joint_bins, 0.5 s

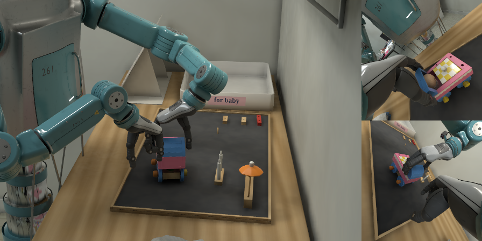R joints 40 29 -46 116 46 -77 3, 431 -61 131, 0 1 -100, 57 82 1, 39, tips 15 9 124, 15 84 126, 6 44 74. L joints 73 16 -76 67 103 -96 -103, 440 71 120, 0 0 -100, 89 46 0, 84, tips 15 3 124, 24 -95 125, 7 -96 125. Torso joints 329. Base. Camera 1045 -1313 791, -36 86 -37, 92 39 1

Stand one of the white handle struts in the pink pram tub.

128 128 128 128 128 128 128 105 128 128 128 128 128 128 128 128 128 142 133 131 141 140 120 142 220 128 128 128 128 128 128 128 128 128 128 128 128 128
